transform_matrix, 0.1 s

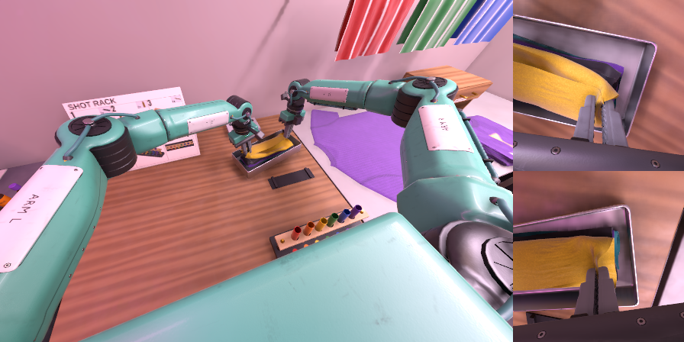R 687 -389 898, -3 14 -99, 25 -96 -14, 2. L 644 -177 902, 4 -12 -99, -26 96 -12, 9. Base. Camera 129 -29 1415, 60 -22 -77, -35 -94 0
right matrix: 0.967 0.251 -0.032 0.687 0.253 -0.958 0.137 -0.389 0.004 -0.141 -0.990 0.898; gripper: 0.002
left matrix: -0.965 -0.260 0.039 0.644 -0.263 0.957 -0.119 -0.177 -0.007 -0.125 -0.992 0.902; gripper: 0.009
base: 0.000 0.000 0.000

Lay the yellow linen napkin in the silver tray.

right matrix: 0.967 0.251 -0.031 0.687 0.253 -0.958 0.134 -0.389 0.004 -0.137 -0.991 0.891; gripper: 0.004
left matrix: -0.965 -0.260 0.038 0.643 -0.263 0.958 -0.115 -0.177 -0.007 -0.121 -0.993 0.895; gripper: 0.008
